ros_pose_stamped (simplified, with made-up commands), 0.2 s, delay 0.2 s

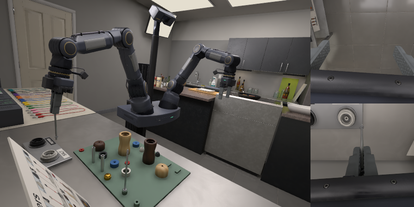R 220 -710 1091, 4 -17 -98, 98 21 0, 5. L 483 167 1139, 0 0 -100, 0 100 0, 110. Base. Camera 837 -842 1291, -67 70 -25, 70 70 11
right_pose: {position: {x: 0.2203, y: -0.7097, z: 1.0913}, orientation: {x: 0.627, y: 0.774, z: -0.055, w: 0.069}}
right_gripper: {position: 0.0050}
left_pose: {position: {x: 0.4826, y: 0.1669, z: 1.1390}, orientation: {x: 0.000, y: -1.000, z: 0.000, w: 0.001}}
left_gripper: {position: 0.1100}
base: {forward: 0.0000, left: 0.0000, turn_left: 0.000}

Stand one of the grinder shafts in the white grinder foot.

right_pose: {position: {x: 0.1745, y: -0.7272, z: 1.0382}, orientation: {x: 0.627, y: 0.774, z: -0.056, w: 0.069}}
right_gripper: {position: 0.0000}
left_pose: {position: {x: 0.4826, y: 0.1667, z: 1.1390}, orientation: {x: 0.000, y: -1.000, z: 0.000, w: 0.001}}
base: {forward: 0.0000, left: -0.0001, turn_left: 0.000}
